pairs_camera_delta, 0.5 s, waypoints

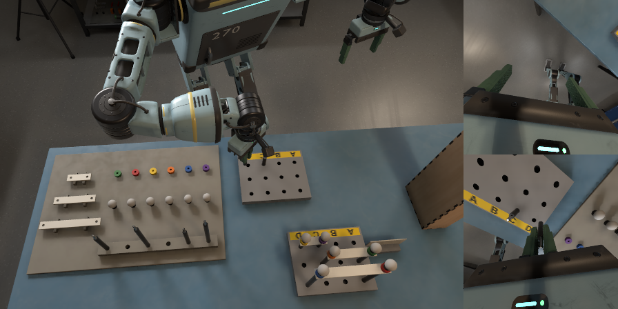R 42 7 962, 0 53 85, -65 65 -41, 11. L 395 -316 1013, 0 53 85, -90 37 -23, 110. Base. Camera 923, 0 -53 -85

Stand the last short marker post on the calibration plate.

R: position x=+17 y=+1 z=+25 rotation rx=+0.0 ry=+0.2 rz=-0.1 grip=-11 | L: position x=+0 y=+0 z=+0 | base forward=+0 left=+0 turn_left=+0.0
